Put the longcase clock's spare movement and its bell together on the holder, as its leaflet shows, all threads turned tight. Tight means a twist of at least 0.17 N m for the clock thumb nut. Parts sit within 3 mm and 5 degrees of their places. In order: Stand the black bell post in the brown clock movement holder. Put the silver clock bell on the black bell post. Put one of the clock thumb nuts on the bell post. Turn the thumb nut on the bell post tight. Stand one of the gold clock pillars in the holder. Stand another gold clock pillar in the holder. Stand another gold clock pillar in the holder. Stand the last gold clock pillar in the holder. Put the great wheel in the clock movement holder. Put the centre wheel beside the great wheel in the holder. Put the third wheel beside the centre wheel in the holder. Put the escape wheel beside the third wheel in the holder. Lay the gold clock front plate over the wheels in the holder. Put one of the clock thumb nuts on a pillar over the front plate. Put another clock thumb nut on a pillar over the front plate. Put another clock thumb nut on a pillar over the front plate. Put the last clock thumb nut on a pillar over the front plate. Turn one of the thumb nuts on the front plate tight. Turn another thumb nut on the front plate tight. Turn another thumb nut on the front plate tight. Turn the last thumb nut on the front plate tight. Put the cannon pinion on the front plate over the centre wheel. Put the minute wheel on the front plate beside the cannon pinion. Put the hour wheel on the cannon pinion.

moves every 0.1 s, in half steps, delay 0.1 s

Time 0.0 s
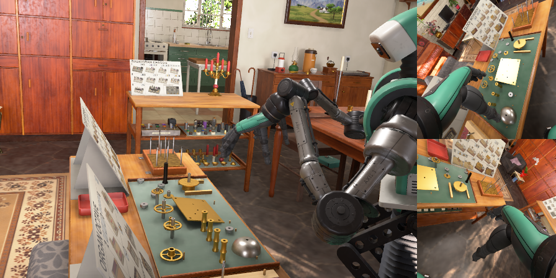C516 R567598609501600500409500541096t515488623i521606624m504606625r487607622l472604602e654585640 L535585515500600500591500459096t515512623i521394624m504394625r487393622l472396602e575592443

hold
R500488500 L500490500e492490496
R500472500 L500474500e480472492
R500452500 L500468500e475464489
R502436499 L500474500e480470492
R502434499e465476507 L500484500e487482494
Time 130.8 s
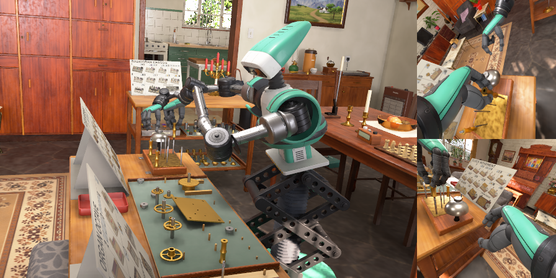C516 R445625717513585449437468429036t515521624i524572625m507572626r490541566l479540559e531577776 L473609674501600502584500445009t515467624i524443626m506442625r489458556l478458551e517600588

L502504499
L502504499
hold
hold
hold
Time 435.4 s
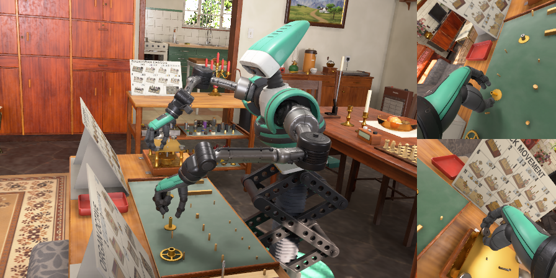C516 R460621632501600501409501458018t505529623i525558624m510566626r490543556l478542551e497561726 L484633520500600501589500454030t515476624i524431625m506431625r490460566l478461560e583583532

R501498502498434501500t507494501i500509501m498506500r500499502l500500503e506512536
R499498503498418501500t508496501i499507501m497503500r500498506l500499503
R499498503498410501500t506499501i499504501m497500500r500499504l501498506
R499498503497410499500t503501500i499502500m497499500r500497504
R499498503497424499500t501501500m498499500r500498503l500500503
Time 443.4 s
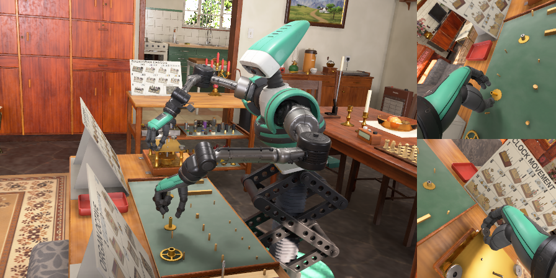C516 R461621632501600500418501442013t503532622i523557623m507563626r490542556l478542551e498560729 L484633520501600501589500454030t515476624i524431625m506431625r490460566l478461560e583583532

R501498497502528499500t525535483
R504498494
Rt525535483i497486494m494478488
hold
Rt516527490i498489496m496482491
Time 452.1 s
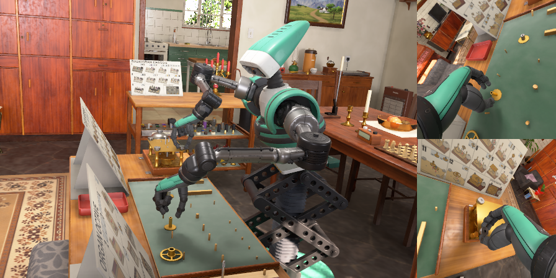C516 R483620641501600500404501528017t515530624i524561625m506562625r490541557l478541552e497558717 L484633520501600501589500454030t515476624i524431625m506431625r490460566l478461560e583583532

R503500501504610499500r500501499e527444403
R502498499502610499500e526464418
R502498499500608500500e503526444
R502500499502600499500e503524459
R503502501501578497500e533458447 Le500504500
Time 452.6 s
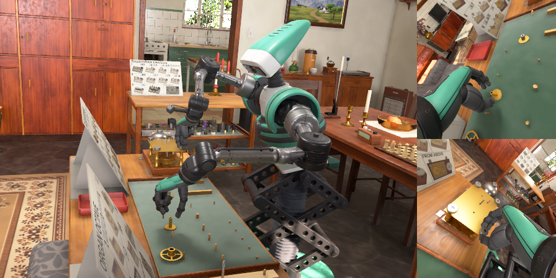C516 R484620641500600501470500595017t516530623i524562625m506562625r490542556l478542551e501551696 L484633520500600501589500454030t515476624i524431625m506431625r490460566l478461560e583583532

R502498499500558500500e562412438
R500496500499538503500e551436452
R500496500498518501500
Rt501512497i499494498m499495498r500501499
Rt501511497
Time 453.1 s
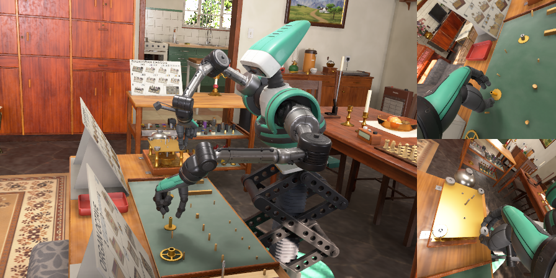C516 R484620641501600501517499599017t516530623i524562625m506562625r490542556l478542551e511540685 L484633520500600501589500454030t515476624i524431625m506431625r490460566l478461560e583584532

Rt501510498i499495499m500496499
hold
Rm500496498
R503498501
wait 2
Rt501508498i499496499m500497499
Rt500502500i500499500m500499500
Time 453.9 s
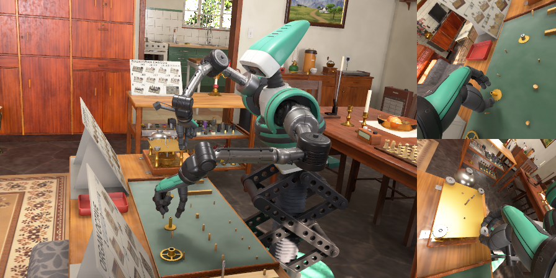C516 R484620641501600501517499599018t516529624i524562626m506562625r490543556l478542551e510540685 L484633520500600501589500454030t515476624i524431625m506431625r490460566l478461560e583584532

R503498501500498500500t500499500i500501500m500501500
R503498501500494500500t500499500i500501500m500501500
R503498501500476500500t500498500i500502500m500502500e490506514
R502500499500452500500t500498500i500503500m500503500e479514532
R501500502499424498500t500496500i500505500m500505500r500499502l500499501e464530550
R498498501500402500500t499497500m500505500r500498504l500498503e467522561
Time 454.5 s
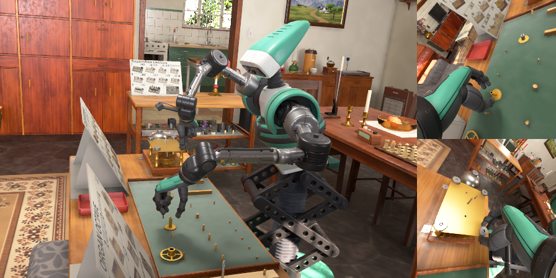C516 R484620641501600501499499600023t516527624i524565626m506564625r490543556l478542551e508541689 L484633520501600501589500454030t515476624i524431625m506431625r490460566l478461560e583584532

R500500500498392501500t499499500r500498507l501498506
R502498499500390500500l500500504e490488566
R502498499500390500500l500500503
R500500500498390501500i499500500r500500502l500500502
R501500502498390501500r500500502e501492592
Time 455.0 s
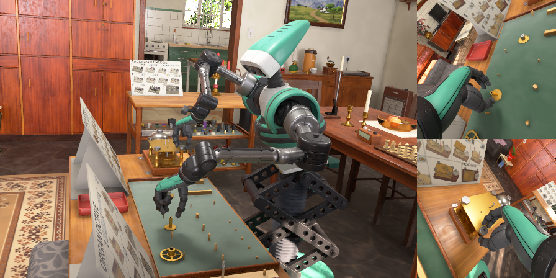C516 R484620641502600501413501550030t515524624i524569626m506569625r490540563l478540557e503542710 L484633520500600501589500454030t515476624i524431625m506431625r490460566l478461560e583584532

R501500502500390500500r500500502
R501500502500390500500r500500502l501500501e508506602
R501500502497390499500
R501498502497392499500l500499501e515524596
R499500503497396499500l500499501
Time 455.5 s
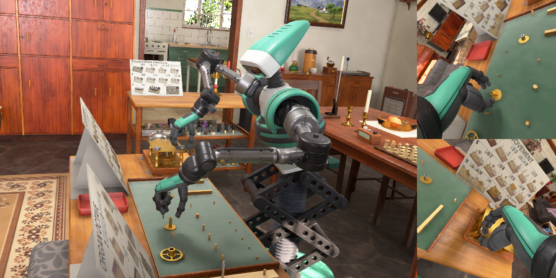C516 R484620641501600502407502463030t515524624i523569626m506569625r490540566l479540559e504543731 L484633520500600501589500454030t515476624i524431625m506431625r490460566l478461560e583584532

R496500501497404499500
R496500499497414499500
R497500499497418499500
R497498499497420499500e487566517
R498498501497420497500e478594505
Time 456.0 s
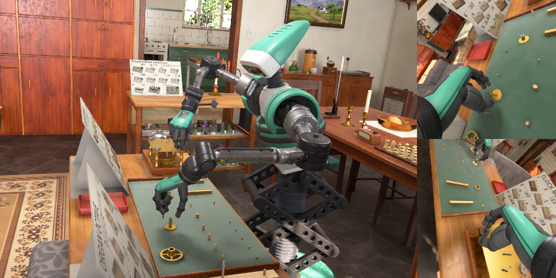C516 R485620641500600502466502406030t515524624i523569626m506569625r490540566l479539560e505552744 L484633520500600501589500454030t515476624i524431625m506431625r490460566l478461560e583584532

R498502501499414496500e474606485
R498502501499402498500
R502500499499392498500
R502500499499388498500
R501500497499388498500e474516401
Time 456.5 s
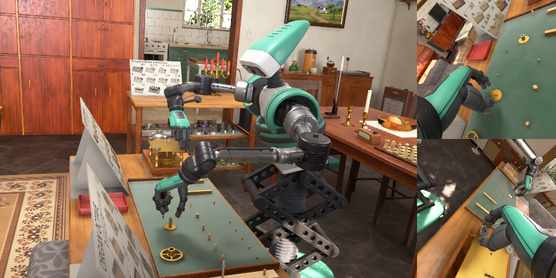C516 R484620641500600501546501411030t515524624i523569626m506569625r490540566l479539560e499573738 L484633520500600501589500454030t515476624i524431625m506431625r490460566l478461560e583584532

R499500498501388497500
R500500500502388499500e487486391
R502500499501390502500
R502498499501390502500e503474400
R501498497503388501500e513452405
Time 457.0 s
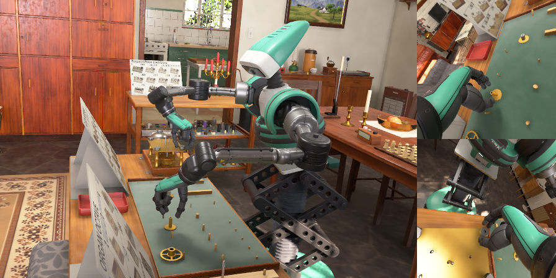C516 R484620641501600499600499491030t515524624i523569626m506569625r490540566l479539560e495574713 L484633520501600501589500454030t515476624i524431625m506431625r490460566l478461560e583584532

R500498500503400501500e516438421
R500498500503418501500e517448444
R499498503503446501500
hold
R499500503501494502500
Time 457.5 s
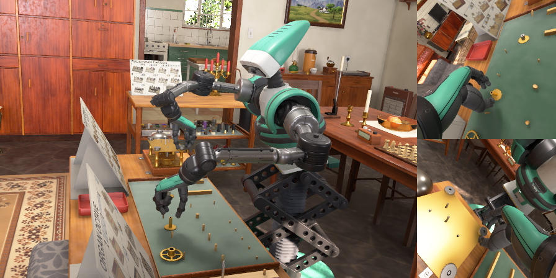C516 R484619641502600500576498565030t515524624i523569626m506569625r490540566l479539560e498564696 L484633520500600501589500454030t515476624i524431625m506431625r490460566l478461560e583584532

hold
hold
Rt500505500i500494500m500495500
hold
R500500500500502500500t500505500i500494500m500495500
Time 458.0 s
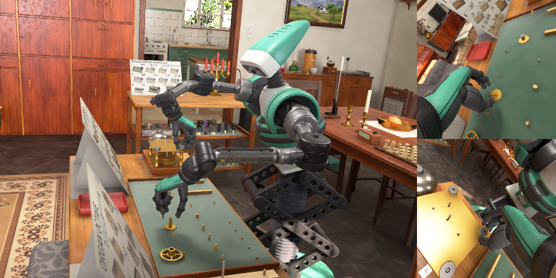C516 R484619641501600500575499566025t515526625i523566626m506567625r490540566l479539560e498563696 L484633520500600501589500454030t515476624i524431625m506431625r490460566l478461560e583584532

Rt500499500i500494500m500495500e501492497
Rt500499500i500498500m500495500
R500498500500504500500i500499499m500495500
R500500500500524500500t500504499i500495499m500499499
R500502500500548500500t501511498i499492498m500497498r500500498l500500498
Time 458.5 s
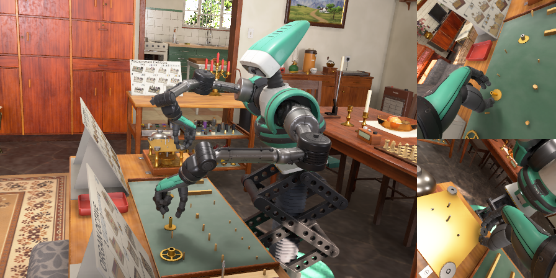C516 R484620641501600501580499560020t515526625i524562626m506561626r490540566l479539560e498563697 L484633520500600501589500454030t515476624i524431625m506431625r490460566l478461560e583584532

R500500500500576500500t501514496i499491497m500495497r500500497l501500497e491504543
R500500500500598500500t503514496m500494497r500500497
R500500500500610500500t503515496i498491497m500494497r500500497l501501497e490498585
R501500502500612500500t504516495i498490497m500493497r500500497
R499498503500610500500t504517495i497489497r500500497l500500498e505486606
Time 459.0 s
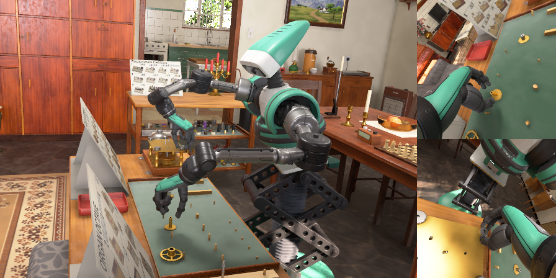C516 R484620641501600501600499491017t513528624i524561626m506560624r490540562l479540556e496564709 L484633520500600501589500454030t515476624i524431625m506431625r490460566l478461560e583584532

R499498503500610500500r500500497l500500498
R501500502498612501500t505517495l500500498e520474601
R501500504498612501500r500501497l500501498
R501500504499612503500e536446577
R501500504501610502500e544418551
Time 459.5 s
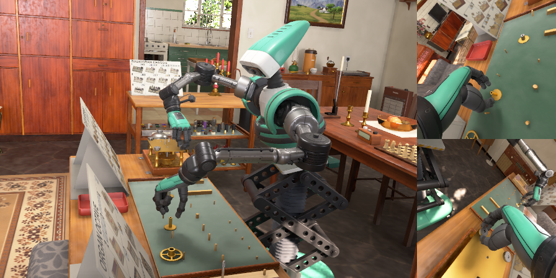C516 R484620641501600501546501411017t513529624i524561626m506561625r490541558l479540553e500558734 L484633520500600501589500454030t515476624i524431625m506431625r490460566l478461560e583584532

R503500503499602503500i498488496r499501499l500501499
R505500503499592503500e557372475
R505500503498576501500
R503498503500556500500t506517496r500502499
R503500501503540501500
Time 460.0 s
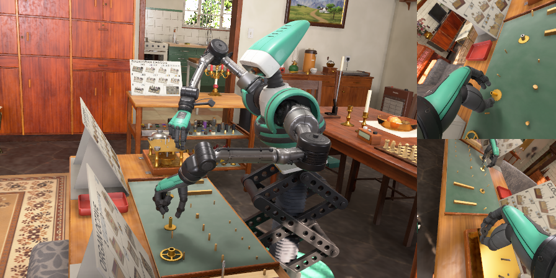C516 R484620641502600500467500405017t513529624i524561626m506561625r490542557l478541551e512532734 L484633520501600501589500454030t515476624i524431625m506431625r490460566l478461560e583584532

R503500501503534501500
R503498503503534501500
R503500503503534501500t507518495m499493498e566446413
R505500503503534501500e552466434
R505500503502538499500e532482462
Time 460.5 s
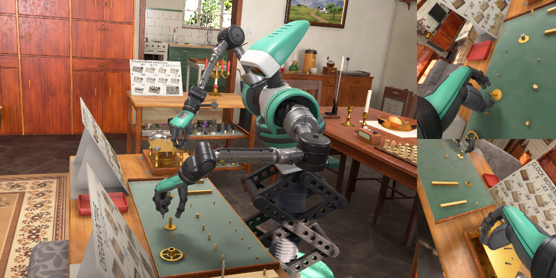C516 R484620641502600500440501420017t514529624i524561626m506561625r490543556l478541551e527514714 L484633520501600501589500454030t515476624i524431625m506431625r490460566l478461560e583584532

R503500503501546502500e508494485
R503500501501548502500e489506504
R504500501501548502500t504516495i497486495e479512507
R504502499502562499500e469522502
R504500499502586499500e453536492
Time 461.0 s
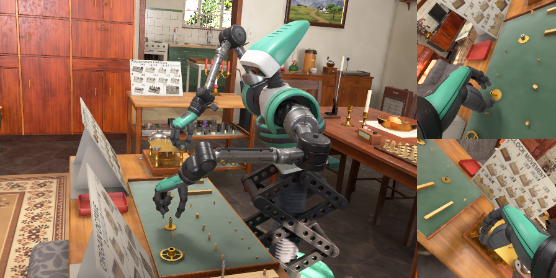C516 R484620641501600500412501452016t516530624i524562626m505560625r490543556l478541551e528513711 L484633520501600501589500454030t515476624i524431625m506431625r490460566l478461560e583584532

R504500499503604501500e437554481
R504500499503610501500e427568469
R504500499502610499500e424584462
R504500499502610499500t502516495m501494497e429594458
R504500499502612499500e452582449
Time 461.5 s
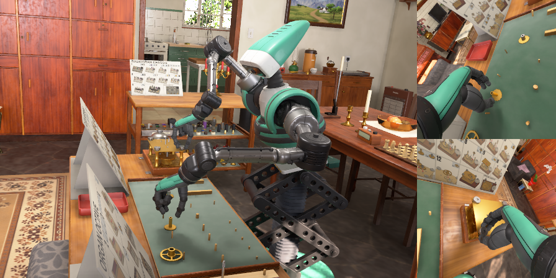C516 R484620641501600500413501550017t516529624i524561626m506560625r490543556l478541551e509532704 L484633520500600501589500454030t515476624i524431625m506431625r490460566l478461560e583584532

R503500497502612499500e465576446
R505500496502610499500e463590459
R503500497502606499500e462606473
R504502499504594499500e496536463 Le500494500
R504502499502574499500e543446439
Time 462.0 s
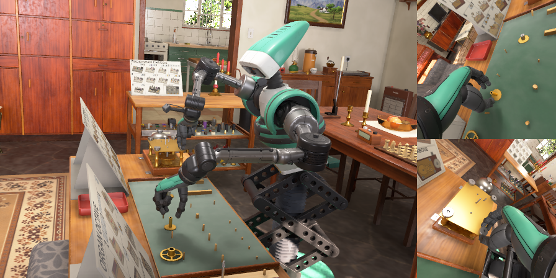C516 R484620641502600500483500599017t516529624i524562626m506561625r490543556l478541551e502550696 L484633520501600501589500454030t515476624i524431625m506431625r490460566l478461560e583584532

R502498499501556502500e563418435
R499498498498532501500e543452458
Rt501517495i498486495m499496499
hold
R500500500500500500500
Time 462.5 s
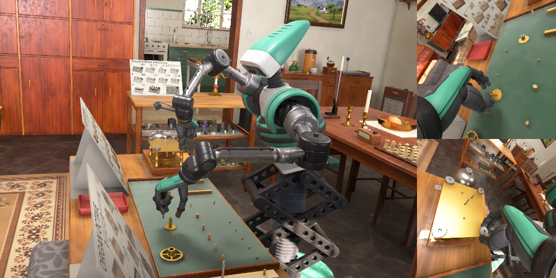C516 R484620641501600500517499599017t515529624i524561626m506561625r490543556l478541551e511539685 L484633520500600501589500454030t515476624i524431625m506431625r490460566l478461560e583583532

Rt502511497i498489496m500497499
hold
Rt502508498i498492497
Rt501503500i499497500m500499500
Rt499500500i500501500m500501500
R502498499500498500500t500499500i500501500m500502500
R500500500500494500500t500499500i500502500m500502500e496504506
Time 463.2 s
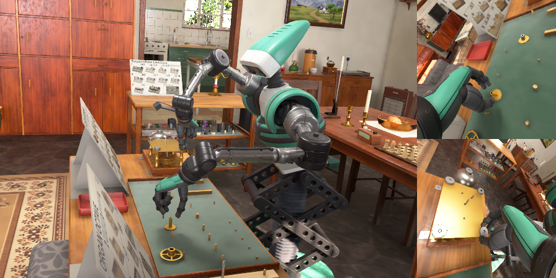C516 R484620641501600501517499599020t515527625i524563626m505562625r490543556l478541551e511539685 L484633520500600501589500454030t515476624i524431625m506431625r490460566l478461560e583583532

R500500500500476500500t500498500i500502500m500503500e485512518
R501500502502452499500t500495500i500506499m500507500r500499501l500499501e476518531
R501498502499422498500t500496500i499506499r500500503l500499504e466526549
R501498502500402500500t500499500r500499504l500499503e468520563
R500498500498392501500i500501500m501501500r500497505l501499506
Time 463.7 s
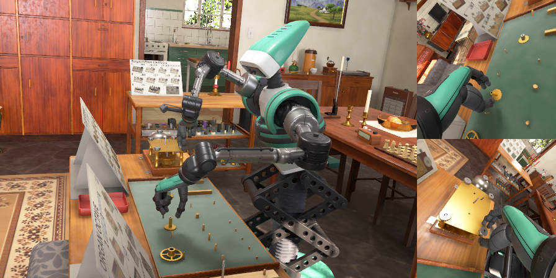C516 R484620641502600501474500597031t514523625i524569625m505569625r490543558l478540554e506543691 L484633520500600501589500454030t515476624i524431625m506431625r490460566l478461560e583583532

R502500499498390501500t501501500r500498505l501499504e490488566
R502498499500390500500r500499505l501499504
R500498500500390500500r500500502
R500500500500390500500r500500502
R500500500498392501500e505498597
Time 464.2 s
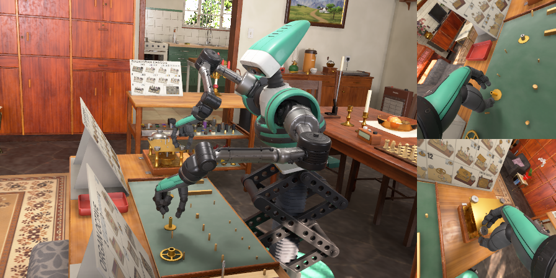C516 R484620641501600501402501522030t515524625i524570625m506569625r490540565l479539559e503541715 L484633520500600501589500454030t515476624i524431625m506431625r490460566l478461560e583583532

R501500502497392499500
R501500502497390499500e512518606
R499500503497392499500
R499500503497396499500
R499500503497406499500e511528559
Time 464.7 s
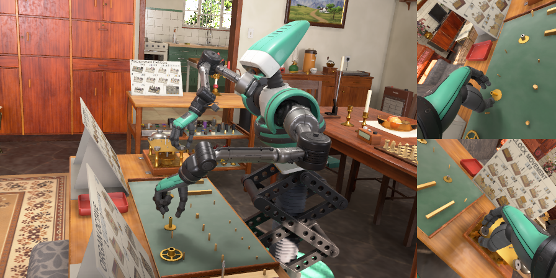C516 R485620641501600502421502439030t515524625i524570625m506569625r490540566l479539560e505544735 L484633520500600501589500454030t515476624i524431625m506431625r490460566l478461560e583583532

R496498501497414499500
R497498499497420499500
R497500499497422499500e485570520
R498500501499420498500e477596507
R499502503499414498500e473610490
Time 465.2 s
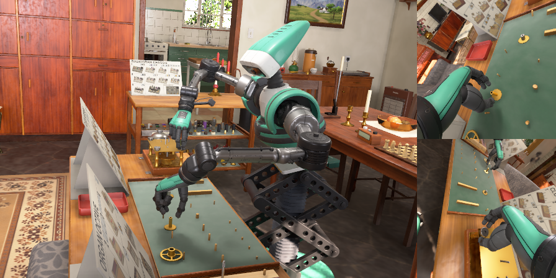C516 R484620641500600501493501400030t515524625i524570625m506569625r490540566l479539560e503560745 L484633520500600501589500454030t515476624i524431625m506431625r490460566l478461560e583583532

R498500501499402498500
R500502500499394498500
R499500498499390498500
R501500497499388498500e474518403
R501500497501388497500
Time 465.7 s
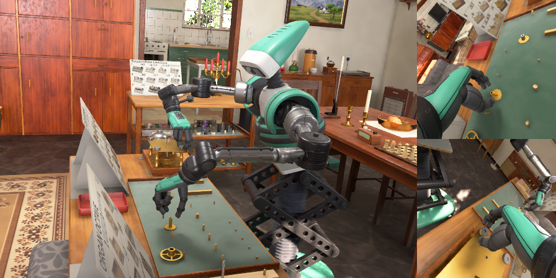C516 R484620641501600500576500435030t515524625i524570625m506569625r490540566l479539560e497575729 L484633520501600501589500454030t515476624i524431625m506431625r490460566l478461560e583583532

R502500499502388499500e487486391
R502500499502388499500
R500498500501390502500e502476398
R500498500501390502500e509456406
R500498500503398501500e516438421
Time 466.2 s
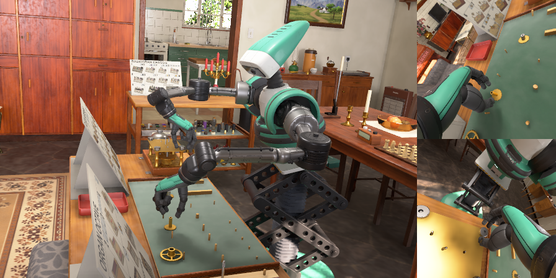C516 R484620641502600499598498518030t515524625i524570625m506569625r490540566l479539560e495573708 L484633520501600501589500454030t515476624i524431625m506431625r490460566l478461560e583583532

R500498500503416503500e516446440
R498498501503442503500
R499498503503472501500e507482483
hold
hold
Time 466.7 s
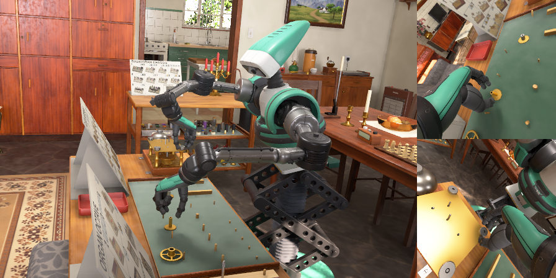C516 R484620641502600501575498566030t515524625i524570625m506569625r490540566l479539560e498563696 L484633520500600501589500454030t515476624i524431625m506431625r490460566l478461560e583583532

hold
hold
Rt500503500i499497500m500497500
Rt500506500i499495500m500495500
R500500500500502500500i500495500m500495500
Rt499500500i500495500m500494500
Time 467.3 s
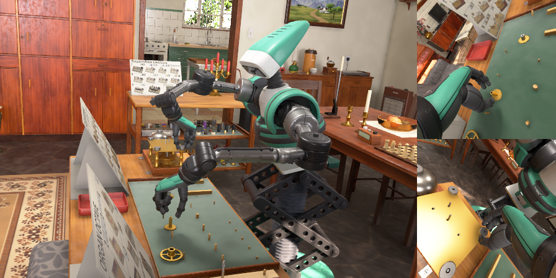C516 R484620641501600501575498566024t515527625i523566626m506566626r490540566l479539560e499563696 L484633520500600501589500454030t515476624i524431625m506431625r490460566l478461560e583583532

Rt500499500i500495500m500494500
R502498499500504500500i500494500m500494500
R500500500500524500500t500503499i500499499m500499499
R500502500500548500500t500510498i499497499m500497498r500500499l500500499
R498502501498576501500t501516496i499495498m499494497r500500497l500500497e490504545
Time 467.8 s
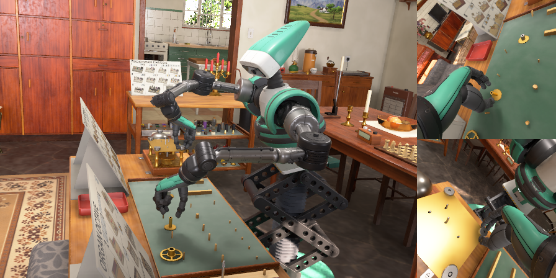C516 R484620641501600501582498557019t515527625i524561625m507561626r490540566l479539560e498563696 L484633520500600501589500454030t515476624i524431625m506431625r490460566l478461560e583583532

R500500500498598501500t502516496i499493498m499493497l501500497
R501498502500608500500t502513497i499494498r500500497e490500585
R501500502500612500500t503514496i499493498m500493497r500500497l501501497e496494596
R501500502500612500500t503516495i498493497
R501498502500612500500t504517495i498492498m500492497r500500497l500500498e514478607
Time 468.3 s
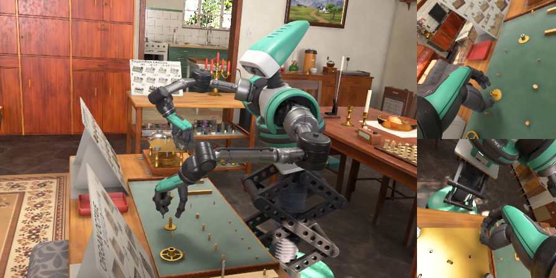C516 R484620641501600501596500471017t514529624i524561625m506561625r490540561l479539555e496563714 L484633520500600501589500454030t515476624i524431625m506431625r490460566l478461560e583583532

R501498502498610501500i498492497r500501497l500500498
R501500502498610501500l500500498e529458589
R501500504498610501500
R501498504499610503500r500501498l500501499
R503498501499600503500e546404519
